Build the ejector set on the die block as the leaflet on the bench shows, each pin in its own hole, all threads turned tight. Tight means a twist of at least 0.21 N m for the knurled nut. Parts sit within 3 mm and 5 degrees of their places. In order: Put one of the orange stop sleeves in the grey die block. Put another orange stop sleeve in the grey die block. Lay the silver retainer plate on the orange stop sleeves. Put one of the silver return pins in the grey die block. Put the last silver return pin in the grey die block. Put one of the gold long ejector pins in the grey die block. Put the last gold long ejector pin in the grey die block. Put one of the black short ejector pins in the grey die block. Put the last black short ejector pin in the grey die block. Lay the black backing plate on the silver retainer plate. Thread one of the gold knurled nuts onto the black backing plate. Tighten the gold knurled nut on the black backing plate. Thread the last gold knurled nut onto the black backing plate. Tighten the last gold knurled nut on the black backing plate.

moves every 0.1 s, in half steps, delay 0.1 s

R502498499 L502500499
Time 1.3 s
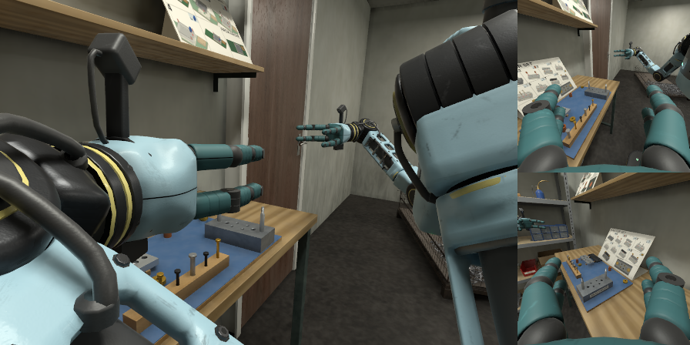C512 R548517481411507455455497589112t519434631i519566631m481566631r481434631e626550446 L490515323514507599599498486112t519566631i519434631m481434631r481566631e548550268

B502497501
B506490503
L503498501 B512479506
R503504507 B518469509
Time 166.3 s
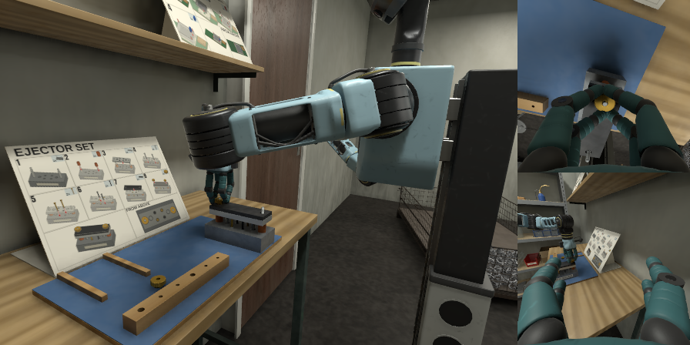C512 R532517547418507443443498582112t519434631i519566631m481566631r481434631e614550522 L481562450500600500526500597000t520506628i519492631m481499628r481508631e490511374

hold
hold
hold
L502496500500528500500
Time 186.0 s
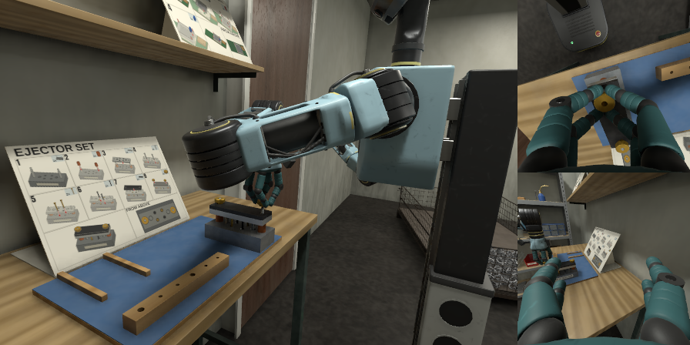C512 R532517547418507443443498582112t519434631i519566631m481566631r481434631e614550522 L512557436500600500429500430001t519509630i519492630m481493630r481509630e492517363

L501508498
L501508498
hold
hold
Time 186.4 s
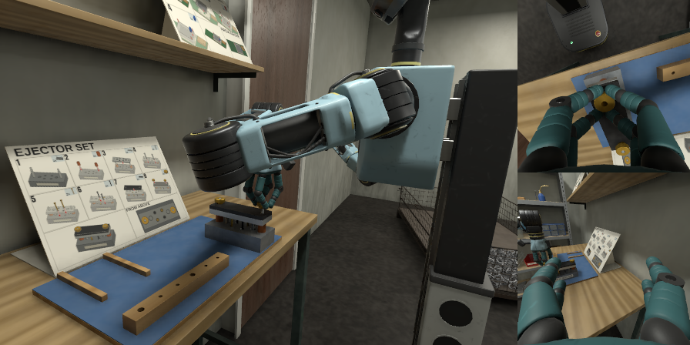C512 R532517547418507443443498582112t519434631i519566631m481566631r481434631e614550522 L512558436500600500429500430001t519509630i519492630m481493630r481509630e493517363

hold
hold
L501504498500488500500
L501508498500476500500
L501510498500466500500
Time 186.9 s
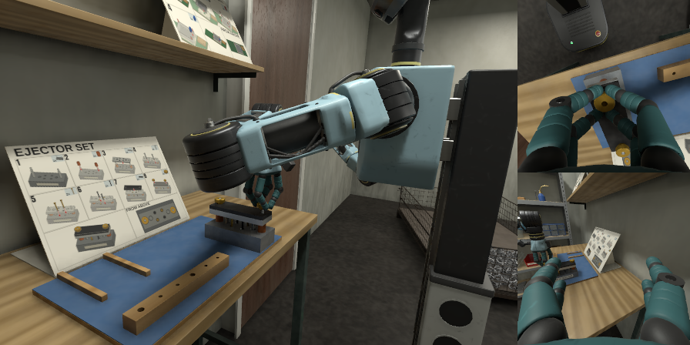C512 R532517547418507443443498582112t519434631i519566631m481566631r481434631e614550522 L512559436500600500430500429001t519509630i519492630m481493630r481509630e493517363

L501508496500472500500
L501504496500520500500
L501502496500576500500
L501500496500620502500
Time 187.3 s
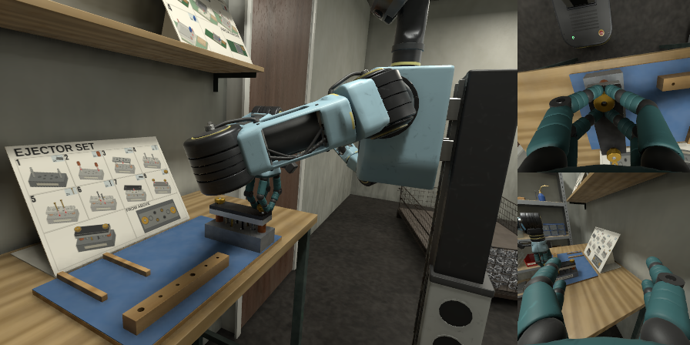C512 R532517547418507443443498582112t519434631i519566631m481566631r481434631e614550522 L512560436500600500438500421001t519509630i519492630m481492630r481509630e493518363

L501500496500640502500
L501500496500648500500
L501500496500650500500
L499500496500652500500
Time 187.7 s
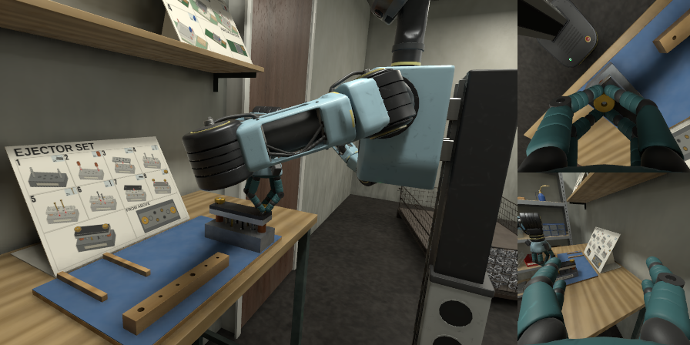C512 R533517547418507443443498582112t519434631i519566631m481566631r481434631e614550522 L512560435500600500401500490000t519508629i519492630m481492630r481509630e492516362

L501500498500652500500
L500500498500652500500
L500500498500650500500e494478500
L500500498500650502500
